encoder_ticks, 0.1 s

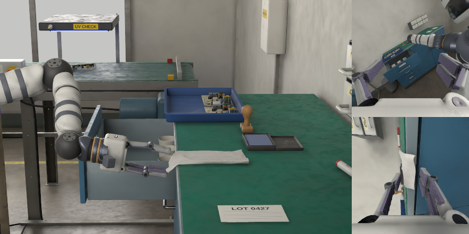R joints 150 59 -90 113 -9 78 -29, -64 -775 843, 0 -98 -17, 0 17 -98, 44. L joints 145 46 85 96 6 -62 83, 357 7 1090, -36 -93 -11, -83 37 -41, 120. Torso joints 331. Camera -1438 -782 1322, 97 -2 -26, -2 -100 0
3750,2724,1020,3336,1945,2931,1714,44,3697,2569,3015,3143,2116,1345,2989,120,331

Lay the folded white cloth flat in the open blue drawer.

3746,2732,1018,3290,1943,2894,1725,44,3697,2569,3015,3143,2116,1345,2989,120,331
